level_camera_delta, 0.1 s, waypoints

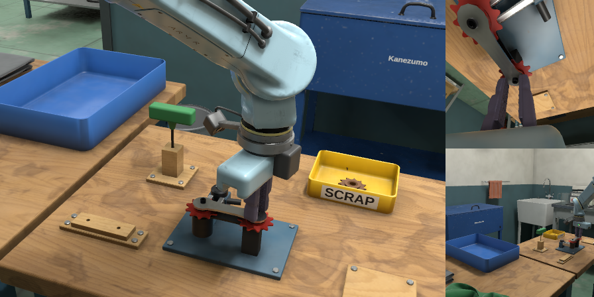R 63 385 552, 0 100 0, 56 0 83, 16. Camera 1272, 2 48 88, 100 -4 0

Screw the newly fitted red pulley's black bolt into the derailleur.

R497500501500442500500
